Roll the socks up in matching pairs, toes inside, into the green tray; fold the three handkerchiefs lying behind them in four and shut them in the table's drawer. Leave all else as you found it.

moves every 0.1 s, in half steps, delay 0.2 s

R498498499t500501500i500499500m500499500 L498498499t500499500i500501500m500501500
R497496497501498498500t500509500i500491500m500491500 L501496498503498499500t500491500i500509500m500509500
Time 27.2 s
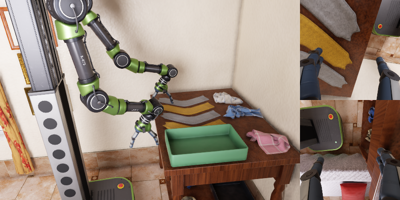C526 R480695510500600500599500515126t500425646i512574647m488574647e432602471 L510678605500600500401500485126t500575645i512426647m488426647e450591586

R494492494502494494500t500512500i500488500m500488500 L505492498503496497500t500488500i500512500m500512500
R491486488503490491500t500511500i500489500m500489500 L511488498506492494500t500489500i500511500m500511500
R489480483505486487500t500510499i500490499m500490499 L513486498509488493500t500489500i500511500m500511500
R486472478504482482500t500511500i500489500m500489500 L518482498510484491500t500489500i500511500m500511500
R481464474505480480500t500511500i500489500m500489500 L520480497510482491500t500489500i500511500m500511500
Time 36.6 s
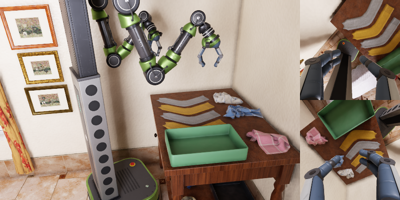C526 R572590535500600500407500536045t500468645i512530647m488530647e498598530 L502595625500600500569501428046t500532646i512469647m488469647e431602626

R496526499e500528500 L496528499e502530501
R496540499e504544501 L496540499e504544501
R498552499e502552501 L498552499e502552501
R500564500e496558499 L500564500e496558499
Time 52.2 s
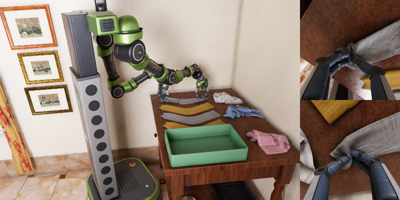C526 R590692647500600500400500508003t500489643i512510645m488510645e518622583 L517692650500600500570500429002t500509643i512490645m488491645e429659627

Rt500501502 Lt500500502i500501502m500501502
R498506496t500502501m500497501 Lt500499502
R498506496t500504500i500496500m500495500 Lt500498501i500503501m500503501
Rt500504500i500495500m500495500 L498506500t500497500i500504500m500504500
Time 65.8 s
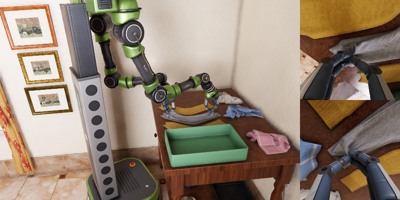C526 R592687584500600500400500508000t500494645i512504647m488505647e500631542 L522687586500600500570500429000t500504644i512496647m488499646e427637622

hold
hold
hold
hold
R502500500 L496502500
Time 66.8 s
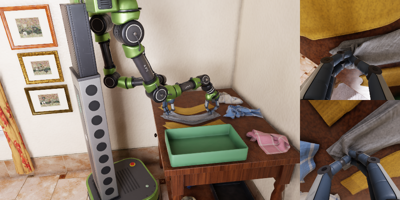C526 R593690585500600500400500508000t500494644i512505646m488506646e501630543 L521690587500600500570500429000t500504643i512496646m488498645e426637622

Rm500521501 Li500478501m500479501
Rt500490500i500511500m500509500 Lt500509500i500487500
Rt500498500 Li500493500m500494500
hold
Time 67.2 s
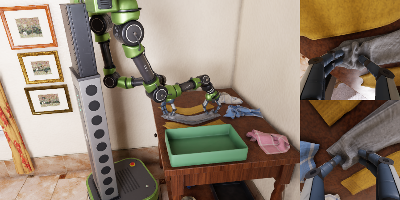C526 R593690585500600500400500508044t500468645i512529646m488530646e501630543 L521690587500600500570500429041t500531646i512473647m488473646e425637622

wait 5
R498486500 L498488500
R498474498 L498478500
R498458498 L498464498
R498450496 L498454496
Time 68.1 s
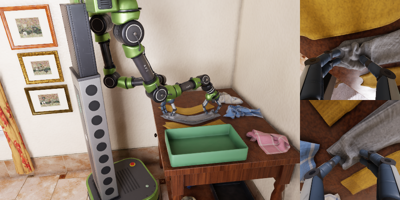C526 R593689585500600500400500508046t500468645i512531646m488531646e501630543 L521689587500600500570500429046t500532645i512469646m488470646e425637622

R499448492500502500500 L499452494
R500450486 L499452490
R499456478 L500456484
R500458468500502500500 L501458476500502500500
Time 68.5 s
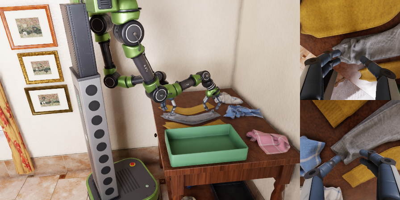C526 R593682584500600500400500508046t500468645i512531646m488531646e501630543 L521683586500600500570500429046t500532645i512469646m488470646e426637622

R499462456 L502460468
R501466446500502500500 L503464460
R501474446 L503470460500502500500
R500480450500502500500 L503476462
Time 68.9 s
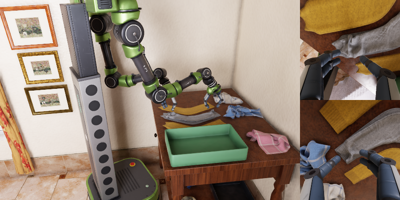C526 R594676579500600500400500509046t500468645i512531646m488531646e500631541 L522677583500600500570500428046t500532645i512469646m488470646e428637621

R498488466 L501484474
hold
hold
hold
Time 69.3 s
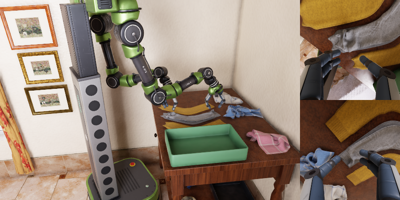C526 R594673571500600500400500510046t500468645i512531646m488531646e499632538 L522673577500600500569500428046t500532645i512469646m488470646e431637619

hold
R502502486t500505500i500496500m500495500 L496502485t500495500i500505500m500505500
R506504470 L496506469
R512512451500498500500i500496500 L494514451500502498500t500495500i500505500
R513518441t500504500i500496500m500496500 L491520439t500499500i500501500m500501500
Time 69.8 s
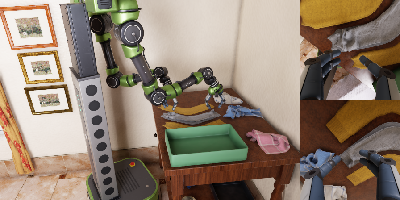C526 R594673571500600500400500510045t500469645i512530646m488530646e499632538 L522673576500600500569500428044t500532645i512470646m488470646e431636619

R514528437500496500500i500498500 L492528437t500492498i500506499m500506499
R513534443500496500500t500512497i500491498m500491498 L491534440500502500500t500498500i500502500m500502500
R510538451500496500500t500503500i500498500m500498500 L492538449498502500500t500492498i500506499m500506499
R509540463t500498501m500501501 L493542457t500502501i500499501m500499501
